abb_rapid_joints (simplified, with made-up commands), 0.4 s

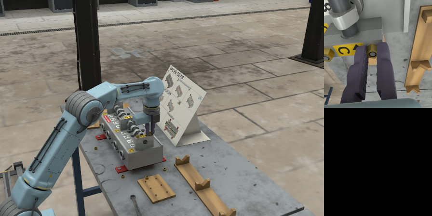R joints -13 35 11 67 -35 95 80, 613 195 182, -1 0 -100, 100 9 -1, 12. Torso joints 437. Base. Camera 83 -1005 922, 39 81 -43, 90 -43 1
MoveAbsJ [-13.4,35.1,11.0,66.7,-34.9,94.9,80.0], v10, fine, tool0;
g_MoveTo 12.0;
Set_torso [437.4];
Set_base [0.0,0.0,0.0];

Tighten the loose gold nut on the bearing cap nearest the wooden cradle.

MoveAbsJ [-18.1,34.0,1.5,68.0,-29.2,93.7,127.1], v100, fine, tool0;
g_MoveTo 0.2;
Set_base [0.0,0.1,0.0];
